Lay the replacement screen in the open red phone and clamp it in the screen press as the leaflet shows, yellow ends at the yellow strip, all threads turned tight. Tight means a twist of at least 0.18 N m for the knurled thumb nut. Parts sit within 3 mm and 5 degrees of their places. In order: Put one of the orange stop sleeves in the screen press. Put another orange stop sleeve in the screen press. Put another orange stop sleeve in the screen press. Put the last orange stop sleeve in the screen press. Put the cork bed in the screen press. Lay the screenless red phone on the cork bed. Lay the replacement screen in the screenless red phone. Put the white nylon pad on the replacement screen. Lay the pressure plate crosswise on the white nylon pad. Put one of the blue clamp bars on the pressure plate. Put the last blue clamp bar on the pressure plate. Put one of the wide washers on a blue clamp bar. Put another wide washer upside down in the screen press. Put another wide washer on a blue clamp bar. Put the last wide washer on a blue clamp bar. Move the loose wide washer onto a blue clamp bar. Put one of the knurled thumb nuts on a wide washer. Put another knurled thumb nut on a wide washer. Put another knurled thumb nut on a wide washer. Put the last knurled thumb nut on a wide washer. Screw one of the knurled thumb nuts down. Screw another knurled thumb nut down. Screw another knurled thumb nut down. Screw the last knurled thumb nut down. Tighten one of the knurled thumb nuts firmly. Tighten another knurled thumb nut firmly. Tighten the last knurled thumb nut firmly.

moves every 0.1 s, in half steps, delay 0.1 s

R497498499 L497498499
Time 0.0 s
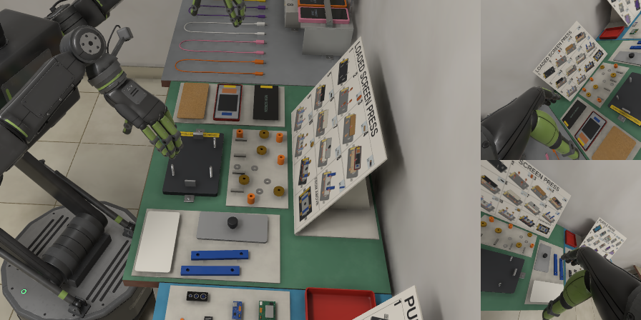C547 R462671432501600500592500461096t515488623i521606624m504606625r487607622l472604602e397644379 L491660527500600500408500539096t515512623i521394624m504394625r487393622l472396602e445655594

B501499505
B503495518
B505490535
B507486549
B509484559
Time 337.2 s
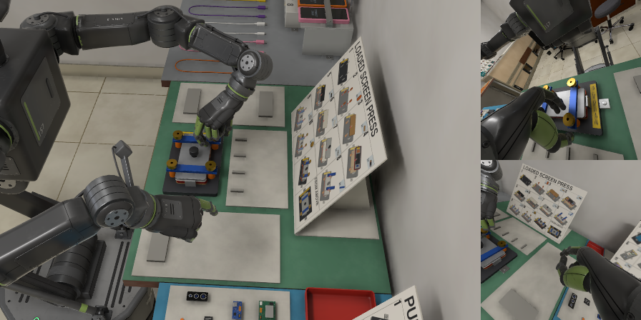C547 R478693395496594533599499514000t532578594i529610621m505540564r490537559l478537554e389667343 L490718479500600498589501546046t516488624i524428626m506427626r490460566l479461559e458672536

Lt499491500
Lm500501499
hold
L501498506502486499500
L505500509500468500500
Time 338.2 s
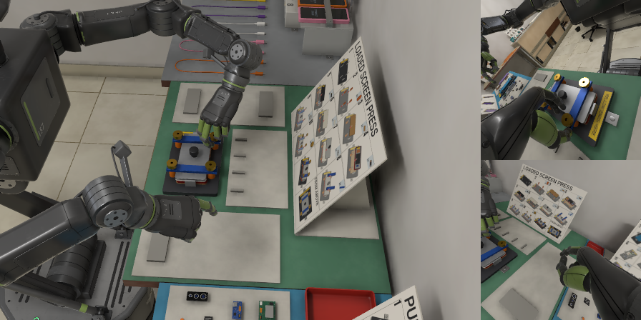C547 R478693395497594533599499514000t532578594i529610621m505540564r490537559l478537554e389667343 L491718480501600499551501586037t516480624i524427626m506427625r490460566l479461559e455672553

L497498504498440501500e477486558
L497498504498440501500
L497498504498440501500
L497500504500440500500
L496500502500440500500
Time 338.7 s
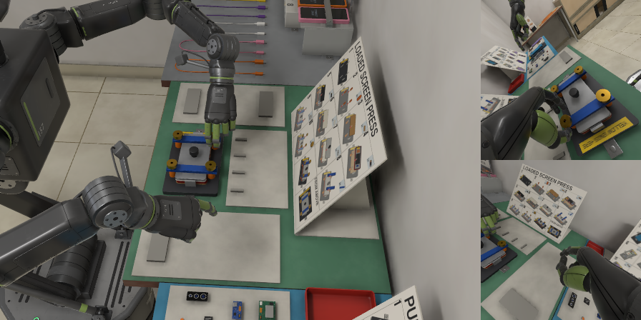C547 R478693395497594533599499513000t532578594i529610621m505540564r490537559l478537554e389667343 L491718481501600499501501600037t516480624i524427626m506427625r490460566l479461559e450669565

L496498502500440500500e483458518
L497498504500438500500
L497498504498438501500
L499498503498440501500
L499500503501440502500
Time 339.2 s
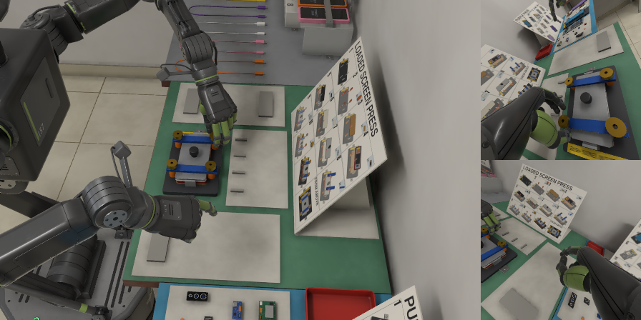C547 R478693395497594533599499514000t532578594i529610621m505540564r490537559l478537554e389667343 L491718481501600499446502584037t516480624i524427626m506427625r490460566l479461559e445658570

L498500501501438502500e500458475
L496498502500438500500
L497498504500438500500
L500500504500438500500
L499498503500438500500
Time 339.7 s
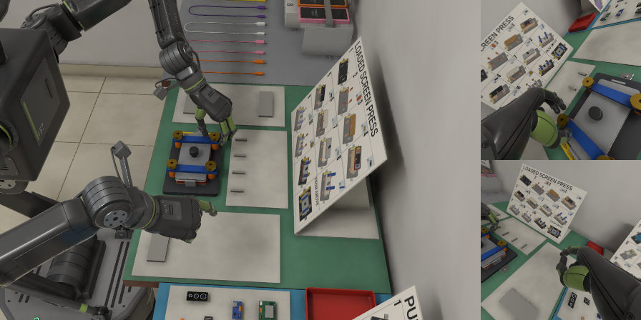C547 R478693395497594533599499514000t532578594i529610621m505540564r490537559l478537554e389667343 L491718482501600500409501541037t516480624i524427626m506427625r490460566l479461559e445649564

L498498501500440500500e514482449
L498498501500440500500
L497498504501440502500
L497500504501440502500
L499500503500446500500e511492449
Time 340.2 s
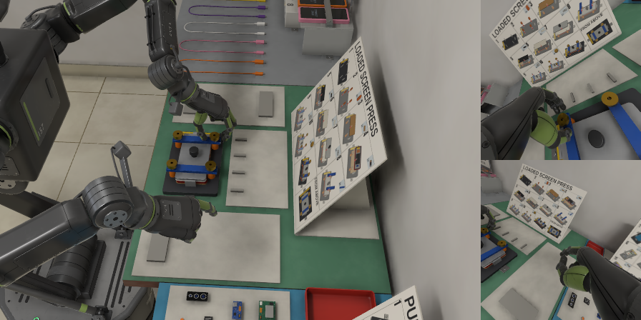C547 R478693395497594533599499513000t532578594i529610621m505540564r490537559l478537554e389667343 L491718482500600500401500484037t516480624i524427626m506427625r490460566l479461559e449645551

L498498501500456500500
L498498501500474500500
L496500502
L497498504500498500500
hold
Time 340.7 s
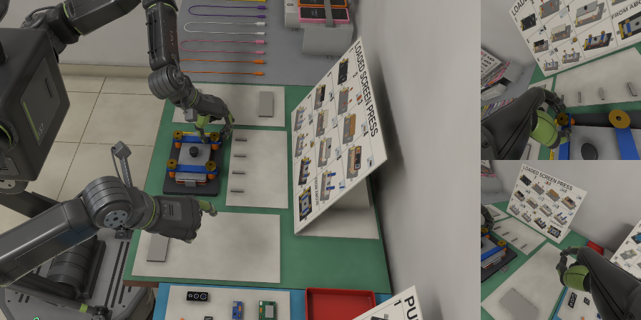C547 R478693395497594533599499514000t532578594i529610621m505540564r490537559l478537554e389667343 L490719482500600500409500458037t516480624i524427626m506427625r490460566l479461559e451645542

Lt499498501i500505500m500503501
Lt499496501i500506500m500504501
Lt500496500i499506500m500505500
Lt500494500i499506500m500506500
Lt500494500i500506500m500506500
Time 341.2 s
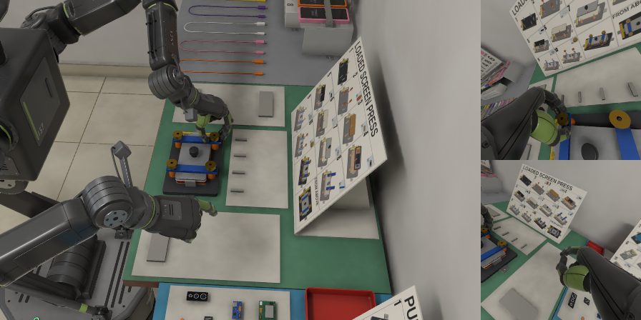C547 R478693395497594533599499514000t532578594i529610621m505540564r490537559l478537554e389667343 L490719482500600500409500458028t515476625i524434626m506432626r490460566l479461559e451645542

Li500506500m500505500
Lt500495500i500507500m500506500
Lt500496499i499503499m500503499
Lt501484495i499508497m500507496r500500498l500500498
Lt503473490i498513495m500512494r500500497
Lt503470488i497515494m500514493l501500497
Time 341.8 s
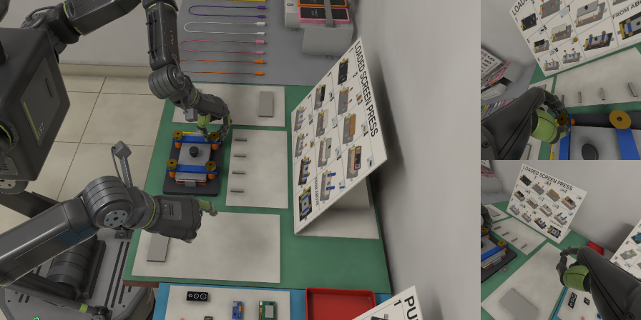C547 R478693395497594533599499514000t532578594i529610621m505540564r490537559l478537554e389667343 L491719482500600500409500458017t515470624i524439626m506437625r490460565l479461558e451645542

Lt503470488i497516494m499515493r500500497
L499496503r500500497l501499497
Lt503471488
L497496504500512500500r500500497l500500498
L497496504500526500500l500500498
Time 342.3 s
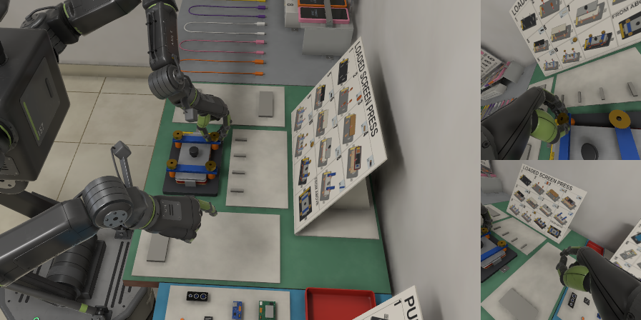C547 R478693395497594533599499513000t532578594i529610621m505540564r490537559l478537554e389667343 L490719482500600500409500459016t516469624i525440626m506438625r490460561l479460554e451645542

L499496503500534500500r500499497
L499496503500536500500
L496496502499536498500t499471488m500513494r500499498l500499499e491500530
L498496501499534498500
L498496501498528501500t495471488i497517493m500512495r500499499l500499499
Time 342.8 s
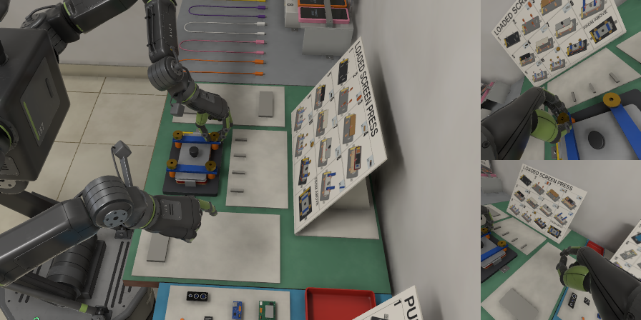C547 R478693395497594533599499514000t532578594i529610621m505540564r490537559l478537554e389667343 L490719482501600500401501489015t521469624i524439626m505440625r490459557l478460552e449645550

L498496501498518501500
L496496502500514500500
L496496502500512500500t492471488r500499499l500499499
L497496504500512500500
L497496504500512500500
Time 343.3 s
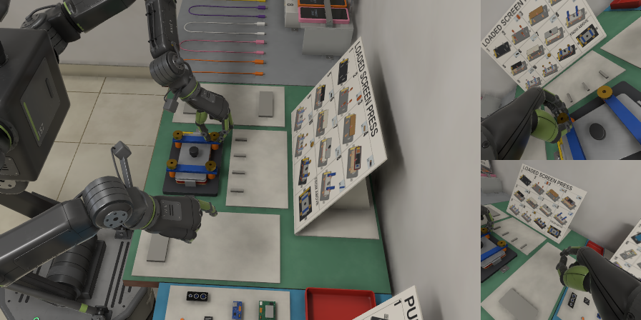C547 R478693395497594533599499513000t532578594i529610621m505540564r490537559l478537554e389667343 L490719482500600500400500505013t522468624i525440625m505440625r490458556l478458551e448646555

L497496504500512500500t491472488i496515494m501512494
L499496503499512498500
L499496503499514498500t489473488
L497496504498514501500
L498498501500498500500
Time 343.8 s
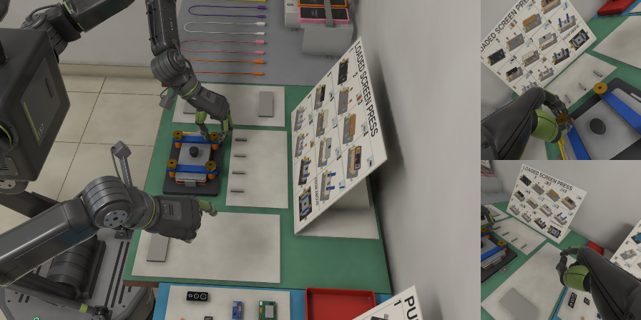C547 R478693395497594533599499514000t532578594i529610621m505540564r490537559l478537554e389667343 L490719482501600500401501516013t522468624i525440625m506439625r490457556l478458551e448647558

Lt487473488
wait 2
Lt486473488i496514495
Lt491478491i497511496m500511495
Lt495492498i499504499m500505499
Lt500501500i501499500m500499500
Lt500503500i501497500m500497500
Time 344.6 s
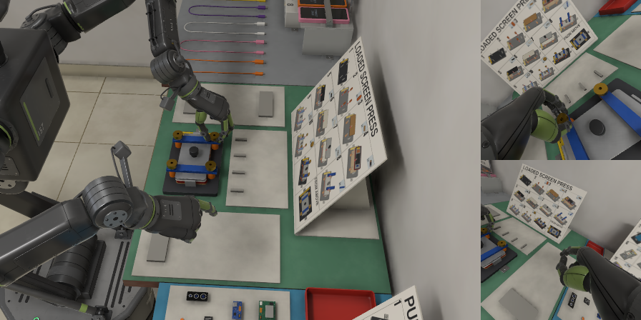C547 R478693395497594533599499513000t532578594i529610621m505540564r490537559l478537554e389667343 L490719482501600500401501513014t521469624i525440625m505438626r490457556l478458551e448647557

Lt499504500i500496500m500495500
Lt496515499i501484499m500486499r500502503l500501501
Lt494527500i500473500m501478500r500502506l501502505
Lt495522500i499478500m501479500r500502506l500502504
Lt496512500i498487500r500500503l501501506
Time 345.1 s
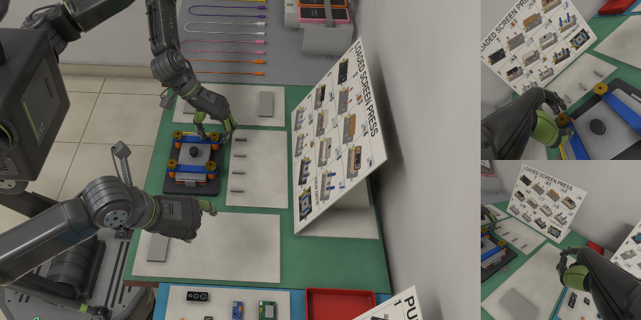C547 R478693395497594533599499514000t532578594i529610621m505540564r490537559l478537554e389667343 L490719482501600500401501514046t519484624i526423625m506423625r490459559l478459552e448647557

Lt498502500r500500502
Li499499500r500500502l501501504
Ll500500502
Lr500500502l500500501
Lr500500502
hold
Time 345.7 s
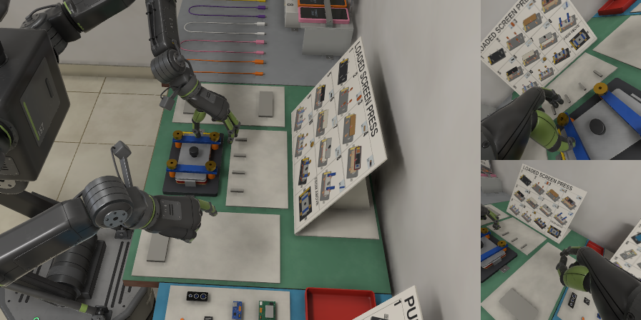C547 R478693395497594533599499514000t532578594i529610621m505540564r490537559l478537554e389667343 L490719482501600500401501514070t515496625i524411625m506411626r490460565l479461559e448647557

hold
L499496503
L497476504
L497454504
L498444513498500501500
L499442528496502500500e474478532
L496454556492504502500e462490564
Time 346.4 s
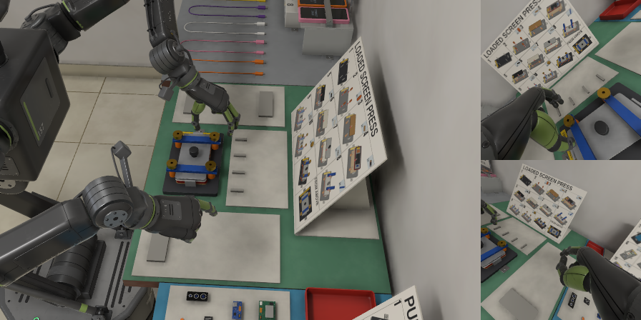C547 R478693395497594533599499514000t532578594i529610621m505540564r490537559l478537554e389667343 L490711483501600500401501514070t515496625i524411625m506411626r490460566l479461559e445644559

L493470583488504504500e451512590
L494478599486504503500e440526600
L494480599486506503500
L495480596486506503500
L495480596486506503500
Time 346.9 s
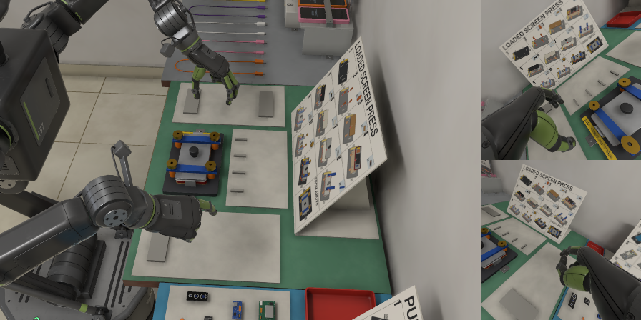C547 R478693395497594533599499514000t532578594i529610621m505540564r490537559l478537554e389667343 L489702504498599489402500518070t515496625i524411625m506411626r490460566l479461559e431648583

L495480596486504503500
L494480599486504503500
L494480599486506503500e432536546
L495480596486506503500
L496482582488504504500
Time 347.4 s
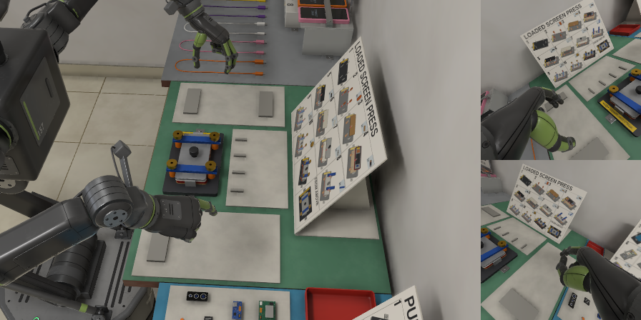C547 R478693395497594533599499514000t532578594i529610621m505540564r490537559l478537554e389667343 L488697531494597475403500523070t515496625i524411625m506411626r490460566l479461559e411660601

L496488565490504503500
L498492539
hold
L498498501
hold
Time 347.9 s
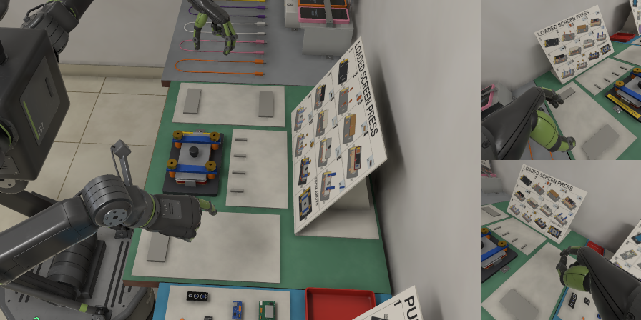C547 R478693395497595533599499513000t532578594i529610621m505540564r490537559l478537554e389667343 L487694545492594468403500526070t515496625i524411625m506411626r490460566l479461559e404665605

hold
hold
hold
hold
hold
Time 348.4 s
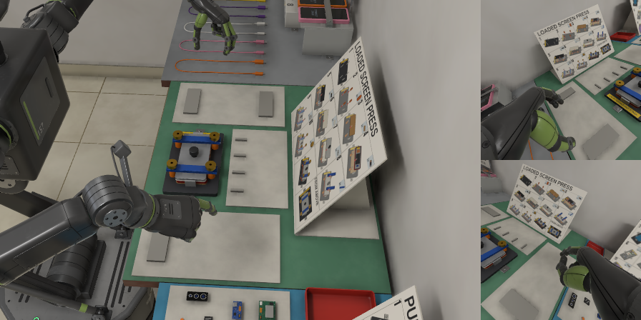C547 R478693395497595533599499514000t532578594i529610621m505540564r490537559l478537554e389667343 L487694545492595468403500526070t515496625i524411625m506411626r490460566l479461559e404665605

hold
hold
hold
hold
hold
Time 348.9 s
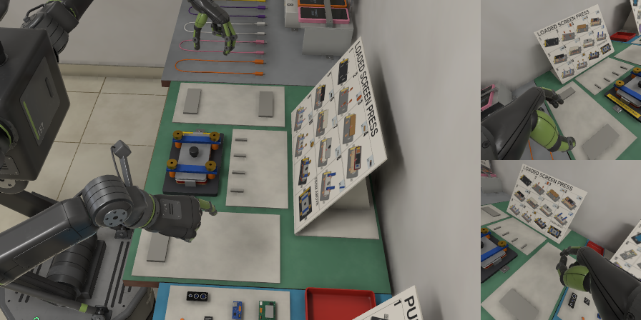C547 R478693395497595533599499514000t532578594i529610621m505540564r490537559l478537554e389667343 L487694545492595468403500526070t515496625i524411625m506411626r490460566l479461559e404665605

done
